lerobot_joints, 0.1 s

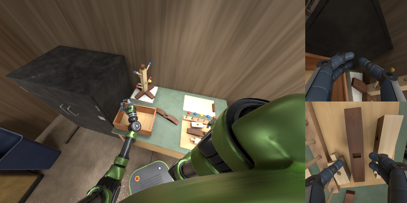R joints 74 -14 123 23 -76 145, 215 -536 106, 0 0 -100, -79 61 0, 56, tips 0 -37 146, 12 36 147, -12 35 147. L joints -36 3 88 -123 -31 -105, 636 16 219, 92 31 -23, 37 -59 72, 10, tips 0 14 145, 12 -13 147, -12 -13 147. Torso joints 665. Camera 101 -28 882, 56 -21 -80, -36 -93 0
{"right_j1.pos": 74.0, "right_j2.pos": -14.2, "right_j3.pos": 123.2, "right_j4.pos": 23.0, "right_j5.pos": -75.7, "right_j6.pos": 144.9, "right_grip.pos": 44, "right_thumb_x.pos": 0.0, "right_thumb_y.pos": -37.0, "right_thumb_z.pos": 145.8, "right_index_x.pos": 11.5, "right_index_y.pos": 35.8, "right_index_z.pos": 146.8, "right_middle_x.pos": -11.5, "right_middle_y.pos": 35.5, "right_middle_z.pos": 147.1, "left_j1.pos": -35.6, "left_j2.pos": 2.5, "left_j3.pos": 88.1, "left_j4.pos": -122.7, "left_j5.pos": -31.3, "left_j6.pos": -104.7, "left_grip.pos": 8, "left_thumb_x.pos": 0.0, "left_thumb_y.pos": 14.0, "left_thumb_z.pos": 145.1, "left_index_x.pos": 11.5, "left_index_y.pos": -12.9, "left_index_z.pos": 146.8, "left_middle_x.pos": -11.5, "left_middle_y.pos": -12.9, "left_middle_z.pos": 146.8, "t1.pos": 664.6}

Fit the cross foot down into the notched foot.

{"right_j1.pos": 73.9, "right_j2.pos": -14.5, "right_j3.pos": 122.6, "right_j4.pos": 23.1, "right_j5.pos": -74.9, "right_j6.pos": 144.6, "right_grip.pos": 44, "right_thumb_x.pos": 0.0, "right_thumb_y.pos": -36.7, "right_thumb_z.pos": 145.8, "right_index_x.pos": 11.5, "right_index_y.pos": 35.5, "right_index_z.pos": 146.8, "right_middle_x.pos": -11.5, "right_middle_y.pos": 35.1, "right_middle_z.pos": 147.0, "left_j1.pos": -35.6, "left_j2.pos": 2.5, "left_j3.pos": 88.1, "left_j4.pos": -122.7, "left_j5.pos": -31.3, "left_j6.pos": -104.7, "left_grip.pos": 8, "left_thumb_x.pos": 0.0, "left_thumb_y.pos": 14.2, "left_thumb_z.pos": 145.2, "left_index_x.pos": 11.5, "left_index_y.pos": -12.8, "left_index_z.pos": 146.2, "left_middle_x.pos": -11.5, "left_middle_y.pos": -12.8, "left_middle_z.pos": 146.2, "t1.pos": 664.6}
